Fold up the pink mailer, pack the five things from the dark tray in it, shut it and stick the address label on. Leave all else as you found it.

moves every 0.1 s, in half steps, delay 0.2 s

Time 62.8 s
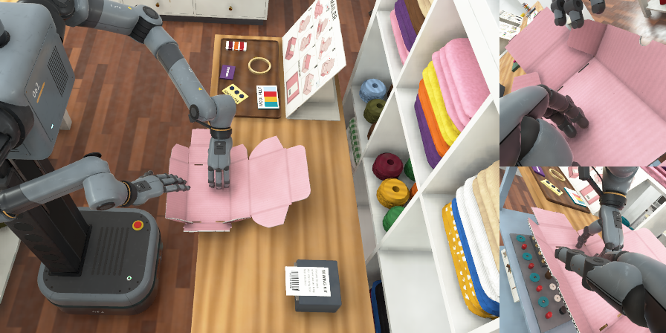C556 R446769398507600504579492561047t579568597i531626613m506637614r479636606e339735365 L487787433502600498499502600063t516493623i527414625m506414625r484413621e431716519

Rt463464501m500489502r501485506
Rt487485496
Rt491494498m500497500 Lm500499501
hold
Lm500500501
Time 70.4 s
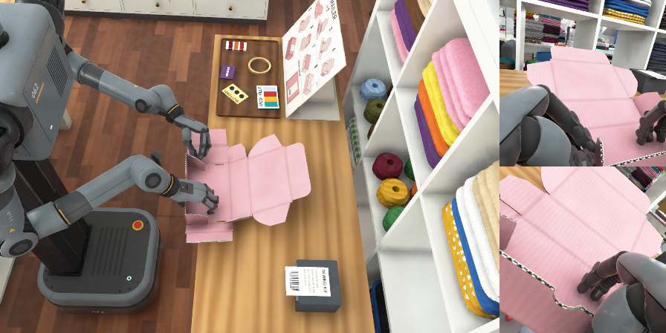C556 R475787406507600501600493503069t516503624i527588625m506591624r484584621e370746361 L473779447515564424402519497000t516460623i524449624m506449624r487448621e360738512

Rt500499500m500497501 L532450565486502527500e544458572
Rt500498500i500499500 L542452547476506545500e570466560
Rt500498500m500498501 L549456535470508556500
Rt500498500i500501500 L554458531468508559500
L562460532468508559500
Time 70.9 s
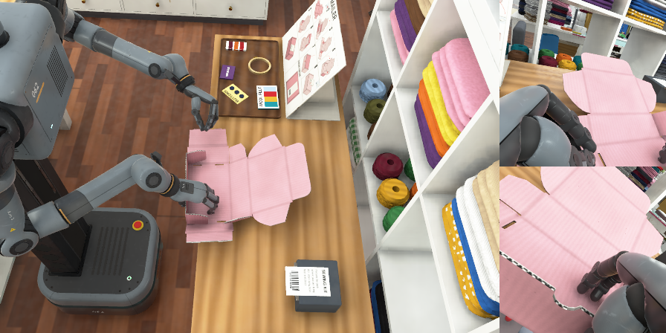C556 R476787406507600501600493503067t516505624i527588625m506590624r484583621e370746361 L478768465505558419400504497000t516460623i524449624m506450624r487448621e370727533

Rt501499500 L566464533469508560500
L572470535469506560500
R497518500 L576476536468506559500
L561484529474506548500
L533492514487504526500
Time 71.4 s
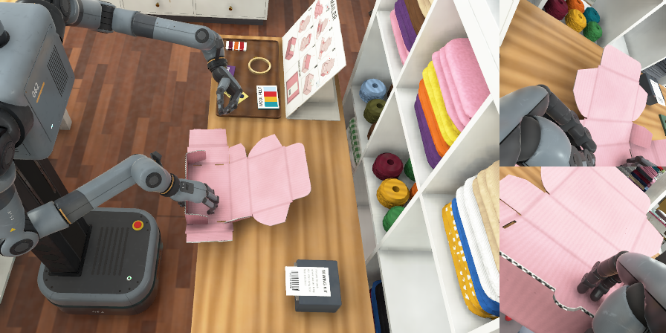C556 R476787407507600500600493503071t516502624i527588625m506591624r484583621e370746361 L494755475473520406416447513000t516460623i524449624m506450624r487448621e398723535

hold
hold
hold
hold
hold
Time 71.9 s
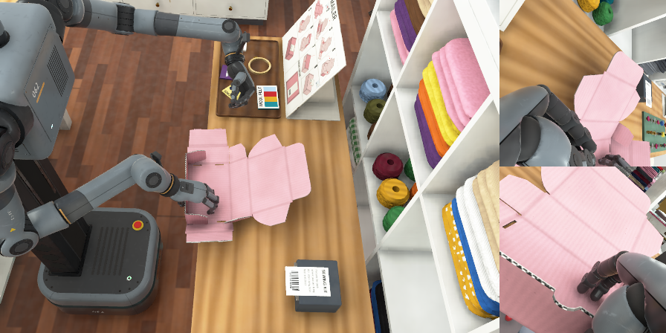C556 R475787406507600500600493503072t517501623i527588625m506591624r484583621e370746361 L502752478468501405430432523000t516460623i524449624m506450624r487448621e411721531

L504504501
L506506499
L506504499
hold
hold
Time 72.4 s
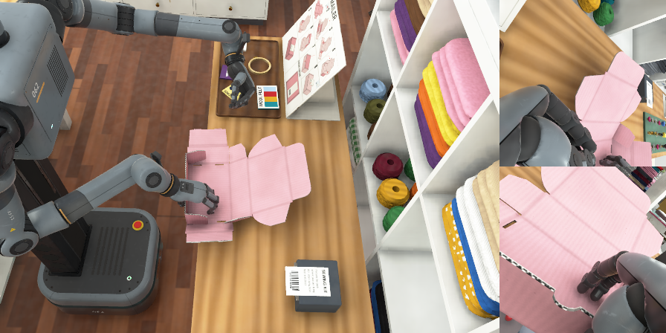C556 R475787407507600500600493503072t517501623i527588625m506591624r484583621e370746361 L502753478468501405430432523000t516460623i524449624m506450624r487448621e411721531

hold
Lt500501501i500495502m500498501
Lt500518503i503471503m500484503r499492502
Lt497543501i506442495m500452501r497469503
Lt500564489i507434483m500436491r494440494
Lt501556482i505455482m500441481r494439485
Lt502534483i502481488m500467484r496455481
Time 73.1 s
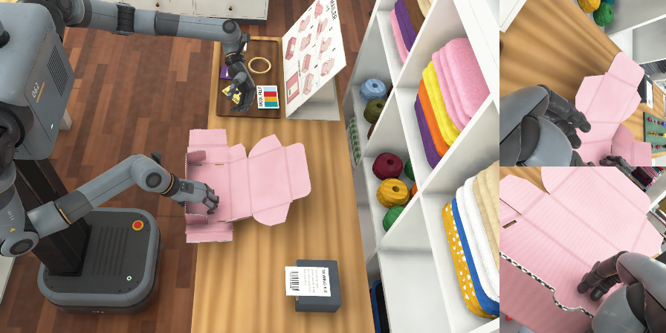C556 R475787407507600500600493503072t517501623i527588625m506591624r484583621e370746361 L502753479468501405430432523062t515489626i528405625m506417628r485427624e411721531

Lt501515489i501492493m500487491
Li501495495m500494495r499491493
L503504500
L518524478496496515500i500498499
L537550448487492536500
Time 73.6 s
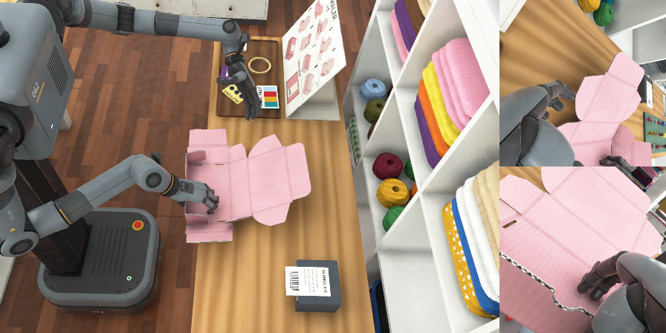C556 R475787407507600500600493503072t517501623i527588625m506591624r484583621e370746361 L502753479468501405430432523096t517536607i532371607m506370608r480370605e411721531

L544558430484492539500
L536552424488492531500
L522532422495494519500
L508514421
L497504425
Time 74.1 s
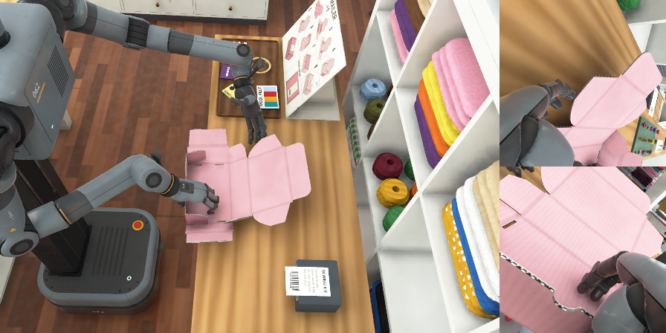C556 R476787407507600501600493503071t517501623i527588625m506590624r484583621e370746361 L510764463475483405448419528096t517537606i532370606m506369607r480370604e422724519

L487504433501500498500
L474500453502500488500
L456496475505500478500
L446494490508500468500e434514537
L444492493508500458500e430512536
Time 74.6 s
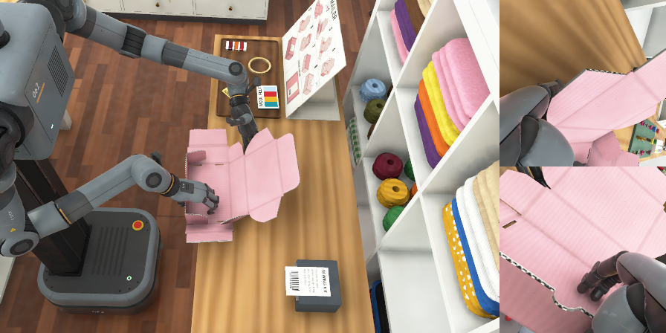C556 R476787407507600500600493503071t517501623i527588625m506590624r484583621e370746361 L507764447475485404446420527096t517537606i532370606m506369607r480370604e419728515

L444502496508500452500
L447514498506498451500i500501500
L450524501504498451500
L453530501504498451500
L463538501498498455500r500499500
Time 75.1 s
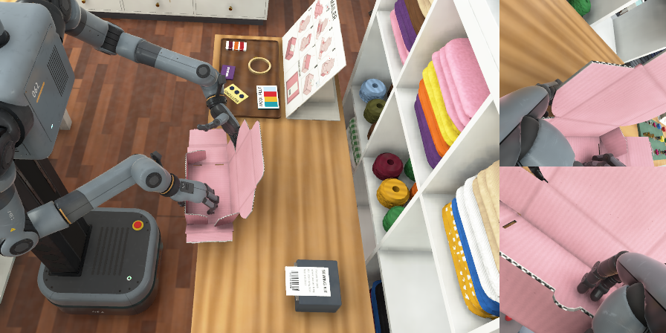C556 R476787407507600500600493503072t517501623i527588625m506591624r484583621e370746361 L490765445474505403416450520096t517537606i532371606m506369607r480370604e400733523

L476542501494498459500
L485546503493498464500
L487546503492498462500
L492536494491488472500i500499500r500501500
L495520483489476486500
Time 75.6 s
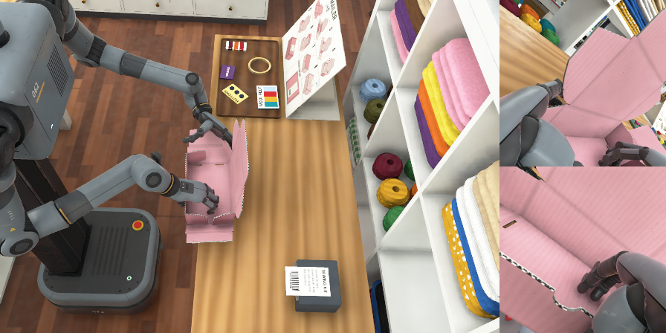C556 R475787407507600500600493503072t517501623i527588625m506591624r484583621e370746361 L482775446481514403402488517096t517537606i532370606m506369607r479368604e386740516

L496514476485468493500
L500508474485464496500i500501501
L501510480490474497500i500502501
L502514488493490499500m500501501
L505520491
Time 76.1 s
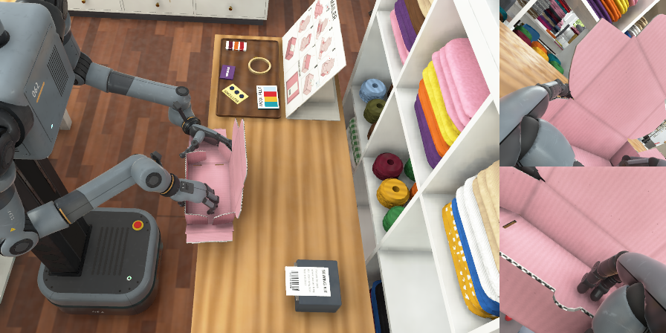C556 R475787406507600500600493503072t517501623i527588625m506591624r484583621e370746361 L482780442507505400400501493096t517537606i532369606m506368607r480369604e375745501

L505526491496498499500e510504490
Ri500499500 L505526491i500501501e510504490
Ri500503500m500501501r499510500 Lt497499501
Rt500499500i500504500 Lt496499501
Lm500499499
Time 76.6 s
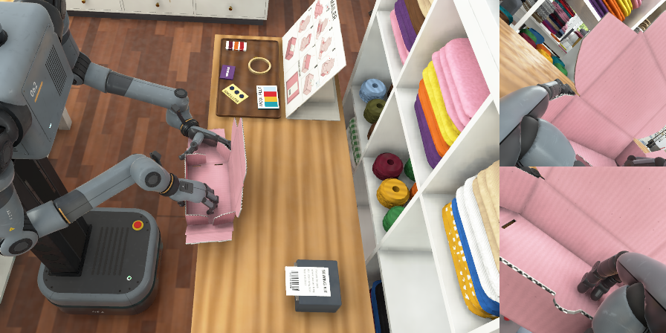C556 R475787406507600500600493502072t517502624i527589625m506592624r484583621e371746361 L482781442508507401400501492096t519538606i532371606m506369608r480369604e375745501

Ri500504500 Lt495499500
R499500502i500504500 Lt494499500
R496472502i500504500
R497436500i500501500m500499501 Lt493498501r500500501
R497408497t500501500m500499500r500499500 Li500499500
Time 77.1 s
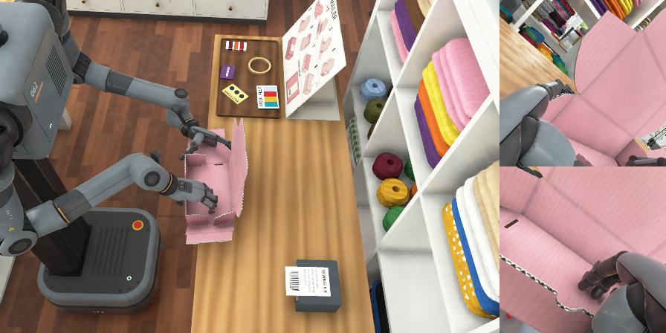C556 R474786407506600500600494503076t517501624i528594625m506593625r483593621e370746361 L482781442508507401400501492096t519537606i532371607m506369607r479369603e375745502

R498410490503490500500t500502500r500497500 Lr500501501
R499422479507478495500t500511501i500494501m500497500r500496500 Lt493498500
R501440464507464488500t500503500i500497500m500497500
R502454450505452481500i500497500m500497500
R504466438503438474500i500501500m500500499 Lr500502501
